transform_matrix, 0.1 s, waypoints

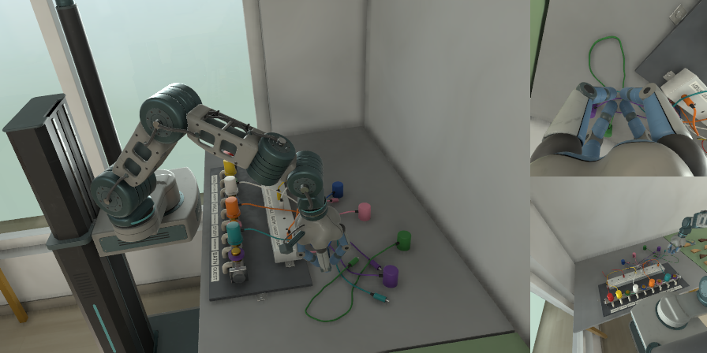R 469 -329 101, 16 11 -98, 17 98 14, 14, tips 0 -18 158, 16 0 158, 0 15 158, -16 0 158. Base. Camera 291 -1046 782, 7 85 -52, 98 -14 -10
matrix: -0.972 0.169 0.162 0.469 0.189 0.976 0.112 -0.329 -0.139 0.139 -0.980 0.101; gripper: 0.014; thumb: 0.000 -0.018 0.158; index: 0.016 0.000 0.158; middle: 0.000 0.015 0.158; ring: -0.016 0.000 0.158
base: 0.000 0.000 0.000

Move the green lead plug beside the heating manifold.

matrix: -0.987 0.160 0.008 0.546 0.160 0.987 0.006 -0.261 -0.007 0.008 -1.000 0.072; gripper: 0.044; thumb: 0.000 -0.032 0.157; index: 0.032 0.000 0.158; middle: 0.000 0.031 0.158; ring: -0.032 0.000 0.158
base: 0.000 0.000 0.001
